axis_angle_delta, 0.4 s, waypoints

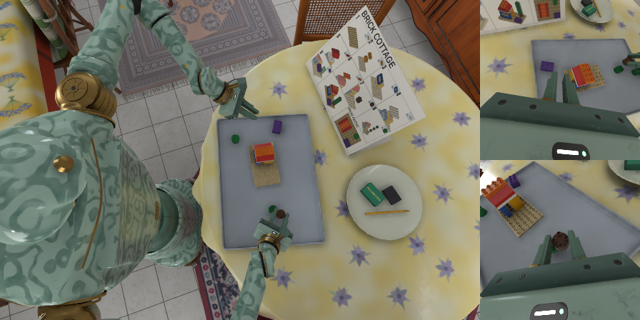R 534 -30 63, 42 68 -60, 86 -51 2, 31. L 461 300 158, 72 -26 -65, -33 -94 1, 12. Base. Camera 384 -83 1039, 2 25 -97, 100 -6 1

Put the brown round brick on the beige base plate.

right position: -0.5 10.9 0.9; rotation: 0.02 -0.05 -1.00 6.5; gripper: 2.1
left position: 0.0 0.0 0.0
base: 0.0 0.0 0.0
